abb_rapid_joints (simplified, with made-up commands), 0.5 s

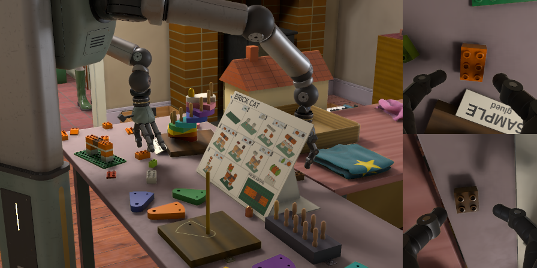R joints 76 56 -121 54 -51 19 -43, 486 -577 50, -5 5 -100, -76 65 7, 53, tips 0 -36 145, 23 102 129, 0 35 146, -23 102 129. L joints 66 9 -104 87 -67 -20 49, 405 -28 46, -4 -7 -100, 44 89 -8, 54, tips 0 36 145, 23 -102 129, 0 -35 146, -23 -100 131. Torso joints 862. Base. Camera -1201 -1186 757, 82 47 -32, 50 -87 -1
T_ROB_R: MoveAbsJ [75.8,55.9,-121.4,54.4,-51.5,19.4,-43.3], v10, fine, tool0;
T_ROB_R: g_MoveTo 53.3;
T_ROB_R: Set_thumb [0.0,-36.4,145.0];
T_ROB_R: Set_index [23.0,102.4,129.3];
T_ROB_R: Set_middle [0.0,34.6,146.2];
T_ROB_R: Set_ring [-23.0,102.3,129.5];
T_ROB_L: MoveAbsJ [65.8,9.1,-103.6,86.6,-67.5,-19.7,48.9], v10, fine, tool0;
T_ROB_L: g_MoveTo 54.0;
T_ROB_L: Set_thumb [0.0,36.4,144.9];
T_ROB_L: Set_index [23.0,-102.3,129.3];
T_ROB_L: Set_middle [0.0,-35.2,146.4];
T_ROB_L: Set_ring [-23.0,-100.5,131.1];
Set_torso [862.4];
Set_base [0.0,0.0,0.0];

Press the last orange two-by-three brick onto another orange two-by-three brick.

T_ROB_R: g_MoveTo 53.9;
T_ROB_R: Set_thumb [0.0,-36.2,145.1];
T_ROB_R: Set_index [23.0,102.4,129.9];
T_ROB_R: Set_middle [0.0,34.9,146.3];
T_ROB_R: Set_ring [-23.0,102.4,129.4];
T_ROB_L: MoveAbsJ [64.3,8.5,-104.5,83.6,-65.3,-19.9,46.3], v40, fine, tool0;
T_ROB_L: g_MoveTo 35.7;
T_ROB_L: Set_thumb [0.0,26.1,145.0];
T_ROB_L: Set_index [23.0,-102.7,129.9];
T_ROB_L: Set_middle [0.0,-24.8,146.4];
T_ROB_L: Set_ring [-23.0,-103.2,128.5];
Set_base [0.0,0.1,0.0];
